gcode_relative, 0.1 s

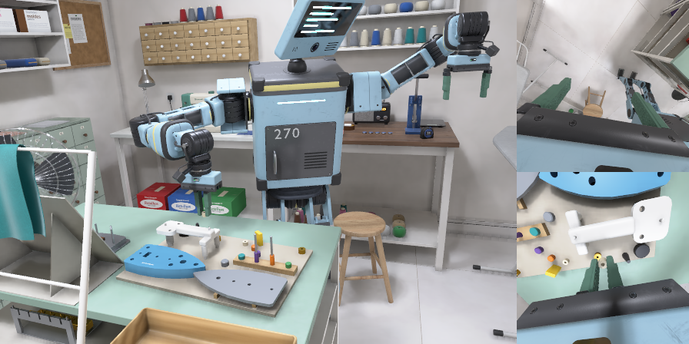R 437 -350 996, 1 0 -100, -42 -91 0, 15. L 315 485 1272, 0 0 -100, 0 -100 0, 110. Base. Camera 1521 -241 1460, -95 5 -31, 7 100 -5

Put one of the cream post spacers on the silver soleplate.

T1 G91 G1 X-3.8 Y-26.7 Z1.0 A0.0 B0.0 C0.0 S0.0
